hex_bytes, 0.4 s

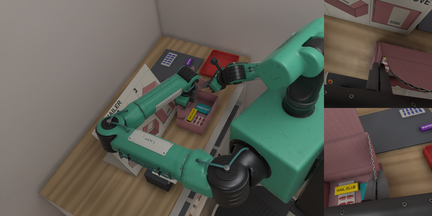R 53 1100 967, -62 69 38, 53 1 85, 1. L -49 1063 817, -14 99 7, 44 0 90, 1. Base. Camera 1232, -11 79 61, 99 14 0

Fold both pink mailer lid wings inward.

6F88028127EDB2C85EFFF6C07FC8827CDB2079EFF1800800800
